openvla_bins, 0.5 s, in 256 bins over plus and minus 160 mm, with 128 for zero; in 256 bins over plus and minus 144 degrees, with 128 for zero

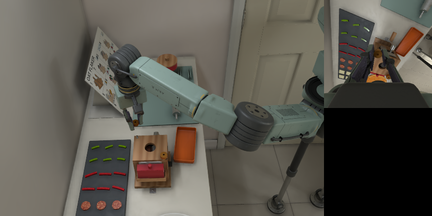R -87 41 1055, 5 68 73, 94 -29 20, 20. Camera 1728, -5 -69 -73

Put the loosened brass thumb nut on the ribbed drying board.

123 98 210 130 161 163 1
